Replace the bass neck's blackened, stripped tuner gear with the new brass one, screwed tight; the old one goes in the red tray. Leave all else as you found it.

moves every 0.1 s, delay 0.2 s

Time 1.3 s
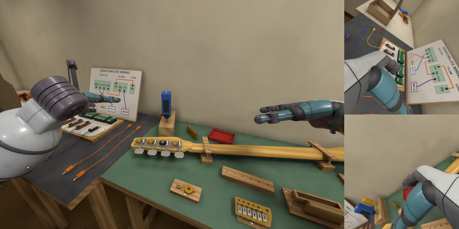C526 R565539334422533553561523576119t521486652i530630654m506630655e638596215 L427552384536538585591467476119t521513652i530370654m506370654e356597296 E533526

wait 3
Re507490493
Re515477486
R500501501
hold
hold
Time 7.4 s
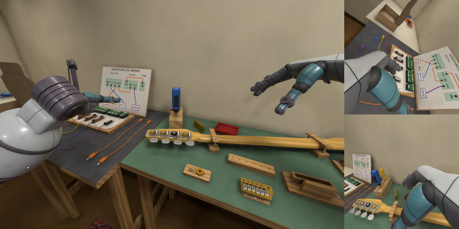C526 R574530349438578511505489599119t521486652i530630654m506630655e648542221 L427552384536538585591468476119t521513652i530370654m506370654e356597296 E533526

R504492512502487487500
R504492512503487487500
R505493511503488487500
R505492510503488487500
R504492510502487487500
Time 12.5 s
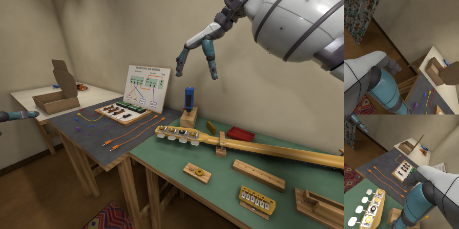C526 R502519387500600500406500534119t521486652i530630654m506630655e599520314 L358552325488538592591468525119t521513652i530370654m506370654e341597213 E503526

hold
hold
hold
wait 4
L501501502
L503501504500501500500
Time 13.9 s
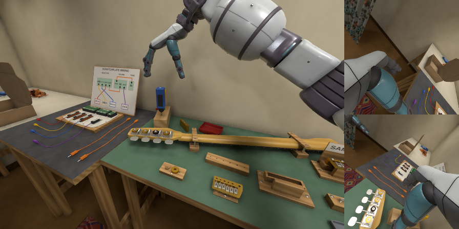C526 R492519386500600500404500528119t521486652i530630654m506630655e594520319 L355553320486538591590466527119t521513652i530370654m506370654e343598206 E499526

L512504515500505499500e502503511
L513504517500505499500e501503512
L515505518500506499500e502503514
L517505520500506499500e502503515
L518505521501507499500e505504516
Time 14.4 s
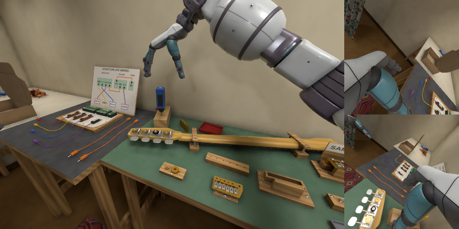C526 R492519386500600500404500528119t521486652i530630654m506630655e594520319 L363555329496539592592465519119t521513652i530370654m506370654e343598212 E499526

L520504522501507498500e504505517
L521505523500508498500e504504519
L523505525500508499500e505503520
L525505526500508499500e505503521
L527504526500509499500e505502522
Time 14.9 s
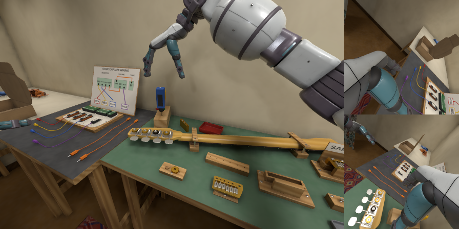C526 R492519386500600500404500528119t521486652i530630654m506630655e594520319 L373558341507538592592463508119t521514652i530370654m506370654e345600222 E499526

L528504526500509499500
L530504527501509500500
L532503527501509500500e506499524
L534502527500510500500e504496524
L536501527500510500500e505495526
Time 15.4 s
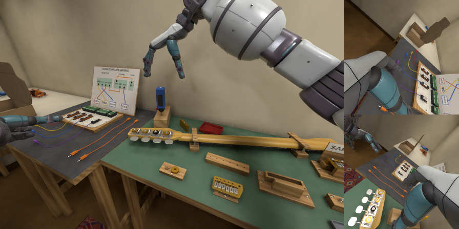C526 R492519386500600500404500528119t521486652i530630654m506630655e594520319 L391560356523538590592462492119t521514652i530370654m506370654e348600235 E499526

L537501526501510501500e506495525
L538501525501510501500e506494525
L539500524501511501500e506492525
L539500523501511502500e506490525
L540499522501510503500e506488525
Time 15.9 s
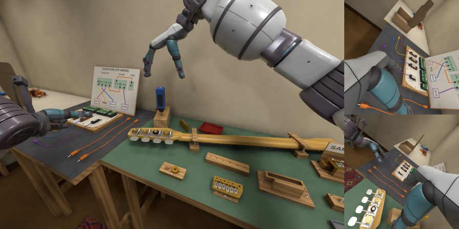C526 R492519386500600500404500528119t521486652i530630654m506630655e594520319 L412560370538538584590465475119t521514652i530370654m506370654e351596250 E499526

L540499521501510503500e506486525
L539499519500510503500e506485524
L538500518500510503500e505484523
L538499517501510504500e506483523
L537500515501509504500e505482522
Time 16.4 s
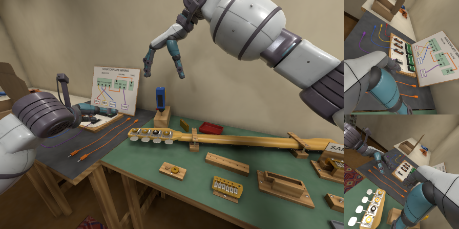C526 R492519387500600500404500528119t521486652i530630654m506630655e594520319 L431560380549540578587470461119t521514652i530370654m506370654e355589264 E499526

L535499514501508504500e505481521
L533500513501508505500e505480519
L531500512501508505500e505480518
L529501511500508505500e505480517
L527501510500507505500e505480516
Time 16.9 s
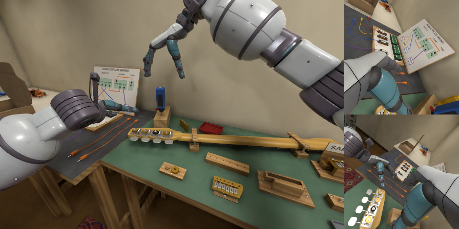C526 R492519386500600500404500528119t521486652i530630654m506630655e594520319 L451560388556544570582479447119t521514652i530370654m506370654e358579275 E499526

L525501509501506505500e505479515
L523502508501506505500e504479513
L520502508500506505500e504480512
L517501507500505505500e504480511
L516501507501505505500e503481510
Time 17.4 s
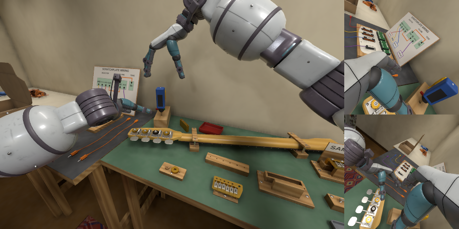C526 R492519387500600500404500528119t521486652i530630654m506630655e594520319 L464562392559550564578487438119t521514652i530370654m506370654e361569283 E499526

L514502507501504505500e503482509
L511502506500503505500e503483508
L509501505500503504500e502482506
L508501504500503504500e502485505
L507502504501502504500e502487505
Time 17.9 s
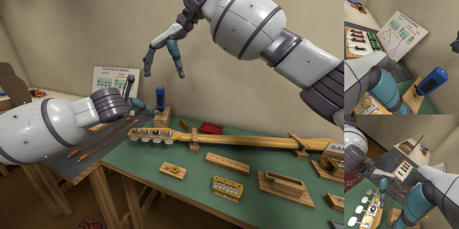C526 R492519386500600500404500528119t521486652i530630654m506630655e594520319 L470563395559554560574494433119t521514652i530370654m506370654e362559288 E499526

L506502504501502503500e502489504
L505501503500502503500e501490503
L504500503e502491503
L503500502500501502500e501493502
L502501502e501495502
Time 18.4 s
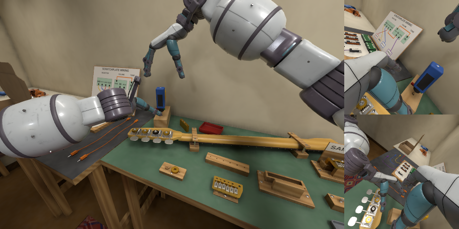C526 R492519387500600500404500528119t521486652i530630654m506630655e594520319 L473563397558556559572499431119t521514652i530370654m506370654e364553290 E499526

L501501501500501501500e499496500
hold
hold
hold
R500502516 L503505500
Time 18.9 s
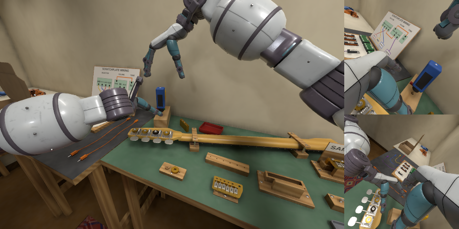C526 R492519387500600500404500528119t521486652i530630654m506630655e594520319 L473564398557557558571500430119t521514652i530370654m506370654e364552290 E499526

R500504533 L506510500
R500506541 L508514501
R500506541 L507514501
R501504540e469491506 L507512499
R500503537e468489505 L507511498e502503502
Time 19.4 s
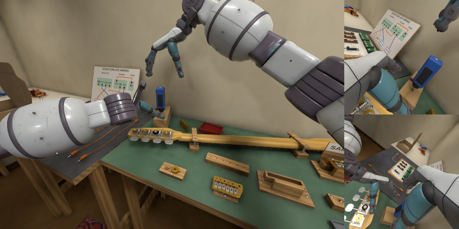C526 R493522403500600499404500528119t521486652i530630654m506630655e583519322 L477570397557558558572500430119t521514652i530370654m506370654e366554292 E499526

R500501523 L505506499e505502504
L502503500
hold
hold
hold
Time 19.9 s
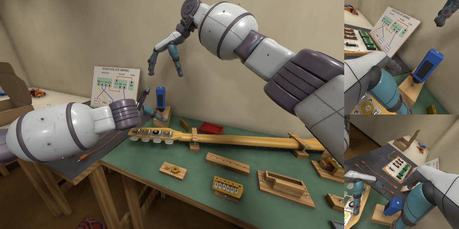C526 R493522412500600499404500528119t521486652i530630654m506630655e574516324 L478572397557557558572500430119t521514652i530370654m506370654e367556293 E499526

hold
R499501501
R499500501
L499500500
hold
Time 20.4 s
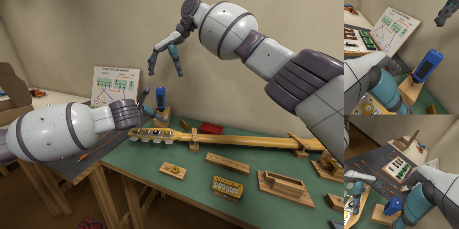C526 R493522412500600500404500528119t521486652i530630654m506630655e574516324 L478572397557557558572500430119t521514652i530370654m506370654e367556293 E499526

R500500500
hold
L504501503
L510502508
L515503512
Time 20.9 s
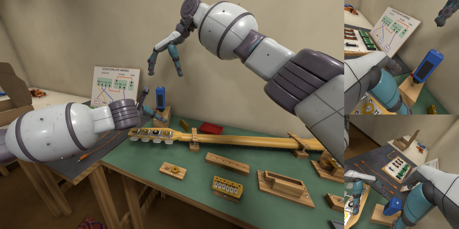C526 R493522412500600500404500528119t521486652i530630654m506630655e574516324 L478572398557557558572500430119t521514652i530370654m506370654e367556293 E499526

L516503513
L514502509e515500512
L511501504e509496508
L508499501e507498506
L507500499
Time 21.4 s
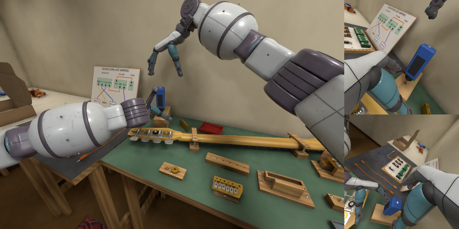C526 R493522412500600500404500528119t521486652i530630654m506630655e574516324 L486573403557557558571500430119t521514652i530370654m506370654e374556299 E499526

L508500499
L509501500
L508501500
L505501499500500501500i500503501
hold
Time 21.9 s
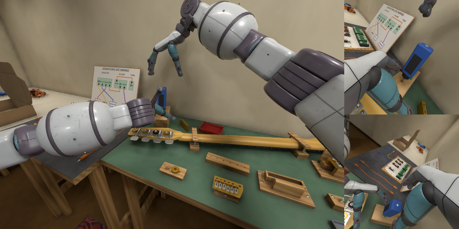C526 R492522412500600500404500528119t521486652i530630654m506630655e574516324 L490573403557557559572500430119t521514652i530369653m506370654e377557301 E499526

L500500500500500500500i500502501
hold
hold
R499502501500499500500t500503501i500497501m500496500 L493500500
R497504502500497500500t500507501i500493501m500493500 L481500500e486497489
